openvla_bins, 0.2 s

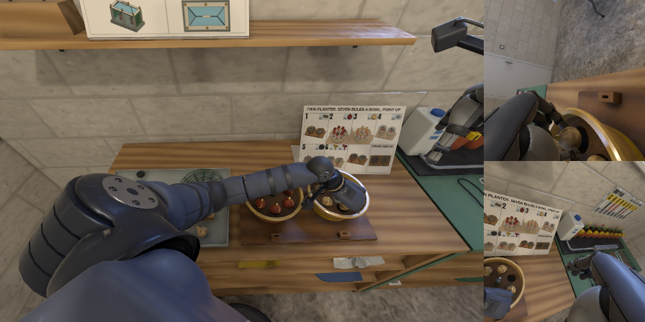R 364 -38 356, 0 68 73, 68 -54 50, 96, tips 15 -12 123, 21 106 124, 4 106 125, -13 107 122, -28 104 102. L 350 147 657, 33 33 88, -76 -46 46, 16, tips 16 -26 124, 15 -68 125, 7 -45 63, -10 -43 56, -22 -42 51. Base. Head 43 47. Camera 698, 0 -68 -73

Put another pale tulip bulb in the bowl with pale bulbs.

128 128 128 128 128 128 255 128 128 128 128 128 128 128 128 128 128 128 128 128 128 128 128 130 131 128 139 138 2 128 128 128 128 128 128 128 128 128 128 128 128 128 128 128 128 128 128 128 128
